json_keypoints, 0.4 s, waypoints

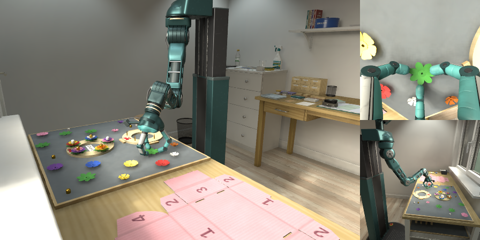R 373 397 18, 0 0 -100, -82 -57 0, 47, tips 0 -33 138, 27 16 137, -27 16 137. Base. Camera 660 1282 416, -40 -87 -28, -91 42 0
{"arm": {"points": [373.4, 397.3, 138.4, 400.9, 415.9, 18.3, 346.0, 378.0, 18.4], "thumb": [0.0, -32.6, 138.2], "index": [26.9, 15.5, 137.1], "middle": [-27.1, 15.6, 136.9]}, "base": [0.0, 0.0, 0.000]}

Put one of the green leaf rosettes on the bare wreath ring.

{"arm": {"points": [355.8, 356.3, 168.8, 383.5, 370.9, 48.7, 327.9, 341.6, 48.8], "thumb": [0.0, -31.4, 137.0], "index": [24.9, 14.5, 136.1], "middle": [-25.0, 14.6, 135.8]}}
